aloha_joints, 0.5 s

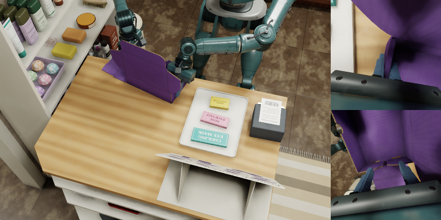R joints 88 61 -83 93 -87 91 -45, 485 -333 915, 3 9 -100, 97 -23 1, 63. L joints 75 -8 -81 62 -131 77 57, 567 -126 848, 45 -11 -88, -24 -97 0, 9. Torso joints 324. Base. Camera 1457 164 2051, -54 -21 -82, -30 95 -4
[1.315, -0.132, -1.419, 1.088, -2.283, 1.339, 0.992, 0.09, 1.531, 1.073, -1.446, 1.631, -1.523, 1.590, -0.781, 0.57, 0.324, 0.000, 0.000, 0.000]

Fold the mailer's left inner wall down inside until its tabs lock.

[1.271, -0.111, -1.460, 1.112, -2.350, 1.265, 1.024, 0.22, 1.555, 1.078, -1.467, 1.618, -1.511, 1.591, -0.774, 0.55, 0.326, 0.000, 0.000, 0.000]
